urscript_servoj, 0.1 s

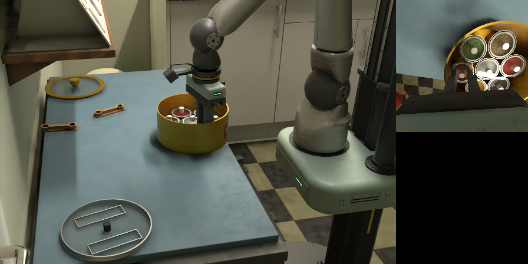R joints -21 2 -12 128 1 50 -6, 383 60 898, 0 0 -100, 27 -96 0, 22. Torso joints 395. Base. Camera 638 1080 1452, -20 -86 -48, -98 22 2
servoj([-0.3745, 0.0284, -0.2055, 2.2411, 0.0089, 0.8742, -0.1075])
rq_move(205)
set_torso([0.395])
set_base([0.000, 0.000, 0.0000])

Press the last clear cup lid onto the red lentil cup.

servoj([-0.3744, 0.0274, -0.2051, 2.2413, 0.0087, 0.8749, -0.1095])
rq_move(195)
